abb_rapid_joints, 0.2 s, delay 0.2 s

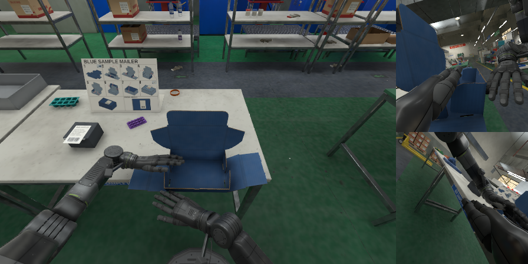R joints -11 11 -39 112 30 -41 -33, 264 78 787, 20 34 -92, 44 81 40, 29, tips 55 104 75, 27 143 97, 4 153 102, -18 145 97, -36 121 88. L joints 29 28 -31 60 116 -87 -75, 394 132 833, -37 -62 -69, -26 79 -56, 28, tips 55 -104 74, 27 -144 97, 4 -150 106, -17 -144 97, -40 -123 86. Torso joints 353. Base. Head 0 46. Camera 70 0 1446, 69 0 -72, 0 -100 0
T_ROB_R: MoveAbsJ [-11.0,11.2,-38.6,111.7,29.9,-40.7,-33.4], vmax, fine, tool0;
T_ROB_R: g_MoveTo 29.4;
T_ROB_R: Set_thumb [55.1,103.7,74.6];
T_ROB_R: Set_index [26.5,143.2,97.1];
T_ROB_R: Set_middle [4.1,152.9,101.9];
T_ROB_R: Set_ring [-18.4,145.4,97.0];
T_ROB_R: Set_little [-35.9,121.0,88.1];
T_ROB_L: MoveAbsJ [28.6,27.9,-30.5,60.0,115.7,-86.8,-74.6], vmax, fine, tool0;
T_ROB_L: g_MoveTo 28.2;
T_ROB_L: Set_thumb [55.4,-103.6,74.2];
T_ROB_L: Set_index [26.5,-143.6,96.8];
T_ROB_L: Set_middle [4.4,-150.1,106.2];
T_ROB_L: Set_ring [-17.4,-144.3,97.4];
T_ROB_L: Set_little [-39.9,-122.6,85.6];
Set_torso [353.4];
Set_base [0.0,0.0,0.0];
Set_head [-0.1,46.0];

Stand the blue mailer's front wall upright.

T_ROB_R: MoveAbsJ [-7.7,12.5,-40.1,110.3,30.5,-40.1,-30.5], vmax, fine, tool0;
T_ROB_R: g_MoveTo 29.2;
T_ROB_R: Set_index [26.5,143.2,97.2];
T_ROB_R: Set_middle [4.2,152.8,102.0];
T_ROB_R: Set_ring [-17.9,145.1,97.2];
T_ROB_R: Set_little [-42.1,124.3,80.7];
T_ROB_L: MoveAbsJ [28.9,27.2,-31.9,57.2,114.9,-87.7,-72.5], vmax, fine, tool0;
T_ROB_L: g_MoveTo 28.1;
T_ROB_L: Set_index [26.6,-143.1,97.0];
T_ROB_L: Set_middle [4.4,-153.2,102.2];
T_ROB_L: Set_ring [-17.4,-144.4,97.3];
T_ROB_L: Set_little [-42.9,-110.7,96.0];
Set_base [-0.1,0.0,0.0];
